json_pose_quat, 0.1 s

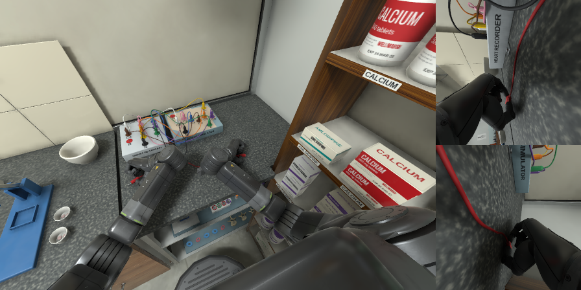R 444 -299 2, -15 -73 -67, 96 -27 7, 1, tips 17 35 105, 19 58 108, 7 43 67, -10 40 60, -21 40 54. L 486 149 3, -23 71 -67, -93 -37 -7, 2, tips 17 -34 106, 18 -58 108, 7 -44 66, -10 -41 59, -21 -40 53. Base. Camera 65 -30 571, 62 -25 -74, -37 -93 0
{"right": {"position": [0.444, -0.299, 0.002], "rotation": [0.272, 0.737, 0.540, -0.302], "gripper": 0.001, "thumb": [0.017, 0.035, 0.105], "index": [0.019, 0.058, 0.108], "middle": [0.007, 0.043, 0.067], "ring": [-0.010, 0.040, 0.060], "little": [-0.021, 0.040, 0.054]}, "left": {"position": [0.486, 0.149, 0.003], "rotation": [0.255, -0.764, 0.502, 0.315], "gripper": 0.002, "thumb": [0.017, -0.034, 0.106], "index": [0.018, -0.058, 0.108], "middle": [0.007, -0.044, 0.066], "ring": [-0.010, -0.041, 0.059], "little": [-0.021, -0.040, 0.053]}, "base": [0.000, 0.000, 0.000]}

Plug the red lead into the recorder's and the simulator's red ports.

{"right": {"position": [0.443, -0.298, 0.000], "rotation": [0.271, 0.736, 0.541, -0.304], "gripper": 0.000, "thumb": [0.019, 0.041, 0.102], "index": [0.020, 0.049, 0.103], "middle": [0.007, 0.043, 0.065], "ring": [-0.010, 0.041, 0.057], "little": [-0.021, 0.041, 0.052]}, "left": {"position": [0.486, 0.150, 0.002], "rotation": [0.255, -0.764, 0.502, 0.316], "gripper": 0.001, "thumb": [0.018, -0.039, 0.103], "index": [0.019, -0.051, 0.105], "middle": [0.007, -0.044, 0.064], "ring": [-0.010, -0.041, 0.057], "little": [-0.021, -0.041, 0.052]}}
